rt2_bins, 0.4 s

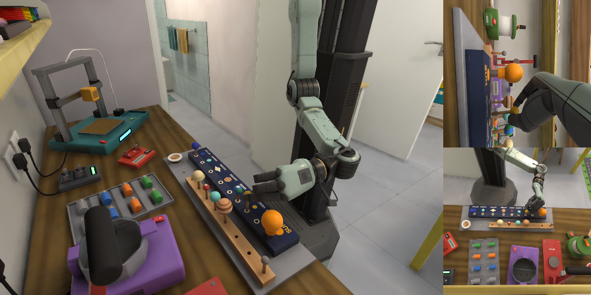R 472 386 97, 73 -54 -42, 69 57 45, 8, tips 20 35 149, 21 72 150, 8 53 82, -14 50 73. Camera 711 796 520, -32 -80 -51, -92 38 -2

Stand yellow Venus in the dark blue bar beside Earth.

0 128 128 118 128 128 128 255 128 128 128 128 128 128 128 128 128 128 128 128
